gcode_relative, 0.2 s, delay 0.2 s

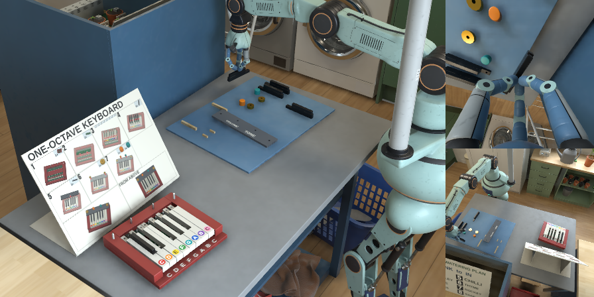R 682 221 102, 2 1 -100, 98 19 2, 0, tips 0 -12 146, 6 3 146, -5 2 146. Base. Camera -878 1402 1140, 66 -47 -59, -58 -82 1

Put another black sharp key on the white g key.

G91 G1 X0.0 Y0.0 Z-0.8
